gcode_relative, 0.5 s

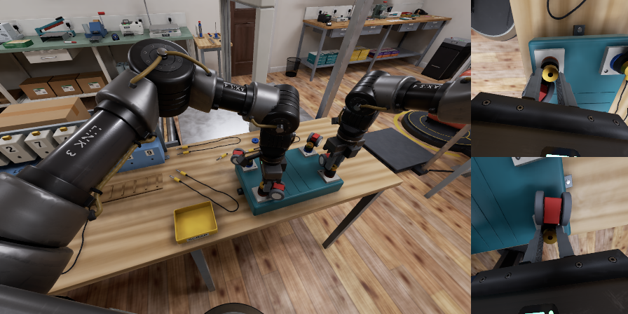R 633 -260 118, 0 0 -100, 45 -89 0, 24. L 507 -26 118, 0 0 -100, 98 20 0, 26. Base. Camera 130 13 603, 70 11 -70, 16 -99 0

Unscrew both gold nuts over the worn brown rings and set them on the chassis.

T1 G91 G1 X-0.2 Y0.6 Z0.4 A0.1 B-0.1 C10.2 S0.0
T2 G91 G1 X1.8 Y0.5 Z0.5 A-0.1 B-0.1 C12.1 S0.1
